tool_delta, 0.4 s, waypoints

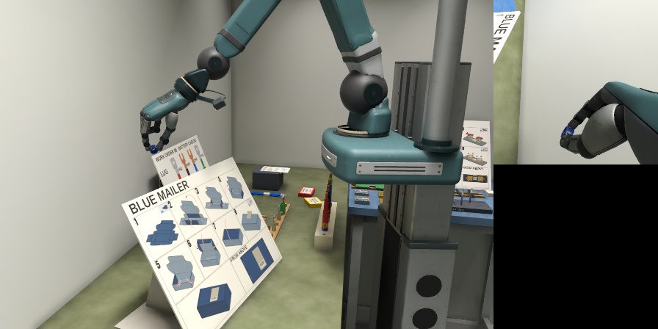R -218 199 963, -25 94 23, -85 -10 -52, 4, tips 15 33 125, 16 60 125, 6 45 63. Base. Camera 1339, 0 25 97, 100 0 0

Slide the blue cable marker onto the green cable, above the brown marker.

R486476479495488494496t501510497i502490497m500500500 B500500500
